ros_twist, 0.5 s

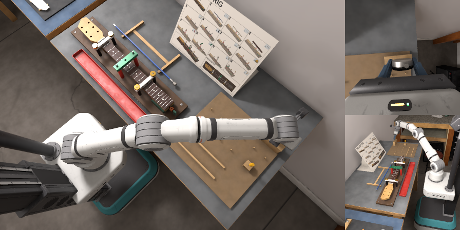R 648 -523 104, 34 -22 -91, 0 -97 24, 54. Camera 251 -363 891, 20 23 -95, 72 -70 -2

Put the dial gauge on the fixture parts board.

twist: {linear: {x: 0.002, y: -0.001, z: -0.023}, angular: {x: 0.00, y: 0.00, z: 0.00}}
gripper: {position: 0.044}
